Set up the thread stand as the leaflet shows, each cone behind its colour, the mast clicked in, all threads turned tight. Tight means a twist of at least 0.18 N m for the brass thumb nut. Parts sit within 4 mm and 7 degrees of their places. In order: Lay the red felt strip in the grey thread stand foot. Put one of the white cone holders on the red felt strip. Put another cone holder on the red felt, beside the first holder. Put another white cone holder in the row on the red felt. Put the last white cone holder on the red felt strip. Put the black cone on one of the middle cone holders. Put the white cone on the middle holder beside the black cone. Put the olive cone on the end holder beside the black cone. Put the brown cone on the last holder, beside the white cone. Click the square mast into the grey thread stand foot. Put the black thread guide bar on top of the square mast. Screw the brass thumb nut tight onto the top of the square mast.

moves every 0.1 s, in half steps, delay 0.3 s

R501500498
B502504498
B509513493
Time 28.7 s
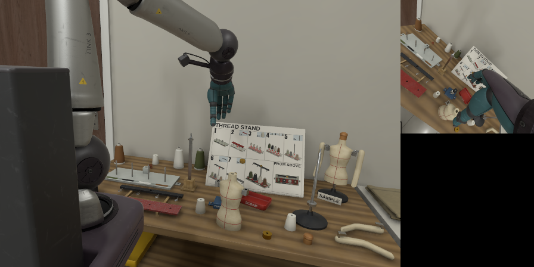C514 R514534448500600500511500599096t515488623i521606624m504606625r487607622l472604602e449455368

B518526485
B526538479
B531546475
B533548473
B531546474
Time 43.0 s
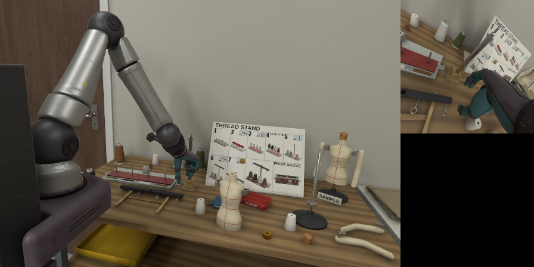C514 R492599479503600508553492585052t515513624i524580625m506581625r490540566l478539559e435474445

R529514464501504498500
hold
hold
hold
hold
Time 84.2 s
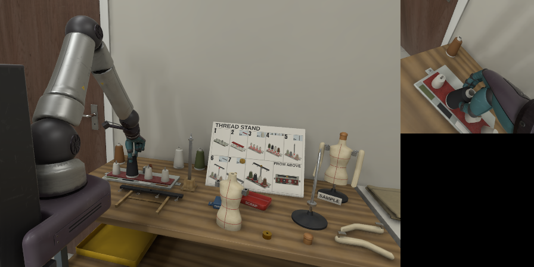C514 R428598527498600500498500600033t515521624i524569625m506570625r490543556l478542551e416476450

R503450499t500486499i500516500m500516500r500496504l501498505
R514438508t500490500i500512500m500512500r500499505l500499503
R532440521500504500500t500495500r500499503l501498506
R559452545500508500500r500500506
R586460566501512498500t500501500i499501500e479528534
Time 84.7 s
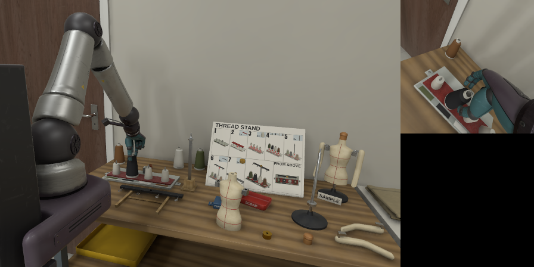C514 R428594527498600500498500600058t515509624i524583625m506583625r490541559l478540554e416474448

R603468581499514497500l500500502
R610474585499516497500r500500502
R605482585501516498500
R599492583501518498500
R600502586501518498500l501500501
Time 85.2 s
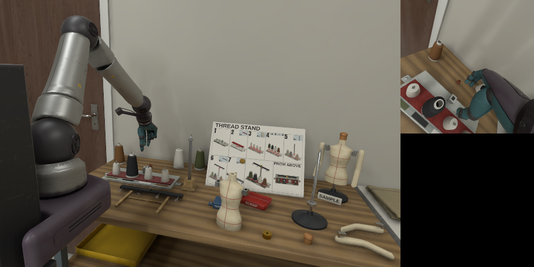C514 R442585538498600500504500600064t515507624i524586625m506586625r490541565l478539559e413476450

R601510591501518498500
R605516596501518498500e542610574
R604520595501516498500e552620569
R590524580501512498500e555612556
R571526561501508498500
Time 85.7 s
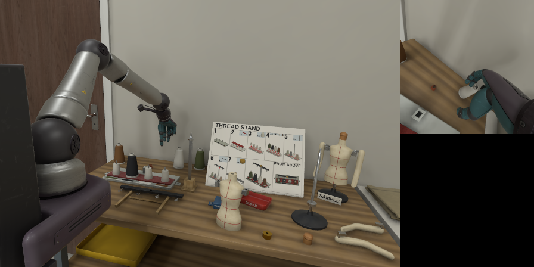C514 R463585557499600500516501599063t515507624i523586625m506586625r490540566l479539560e416490463

R543518537
hold
hold
R503500499
hold
